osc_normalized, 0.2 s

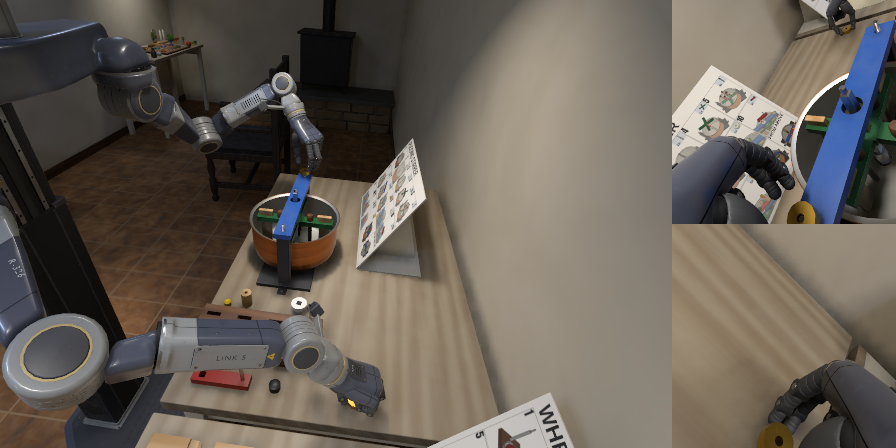R 676 -174 17, 0 0 -100, 98 19 0, 26, tips 15 23 125, 24 64 126, 6 64 126, -10 40 66, -21 39 59. L 448 429 227, 2 -2 -100, -78 63 -3, 45, tips 15 -17 124, 24 -77 126, 6 -77 126, -10 -40 62, -21 -40 56. Base. Camera 634 -543 696, -6 82 -57, 99 12 7

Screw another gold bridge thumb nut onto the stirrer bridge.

[0.000, 0.001, 0.028, 0.000, 0.000, 0.000, 0.76, 0.004, 0.042, -0.004, -0.005, -0.033, -0.004, 0.000, 0.011, -0.006, 0.000, 0.000, 0.000, 0.000, 0.000, 0.000, 0.000, -0.005, 0.015, 0.023, 0.016, 0.000, 0.08, 0.000, 0.000, 0.000, 0.000, 0.000, 0.000, 0.000, 0.000, 0.000, 0.000, 0.001, 0.008, -0.002, -0.001, 0.013, 0.000, 0.000, 0.000]
